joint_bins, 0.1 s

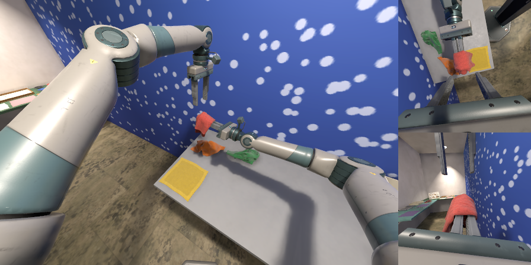R joints 64 37 -83 95 93 7 168, 753 3 422, 58 82 0, 80 -56 -21, 8. L joints 113 1 -115 45 123 -90 93, 758 29 543, -1 0 -100, -82 58 1, 68. Torso joints 898. Base. Head 3 40. Camera 143 3 852, 76 4 -65, 5 -100 0

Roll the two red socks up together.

128 128 128 128 128 128 128 16 128 128 128 128 128 128 128 136 128 128 128 128 128 128
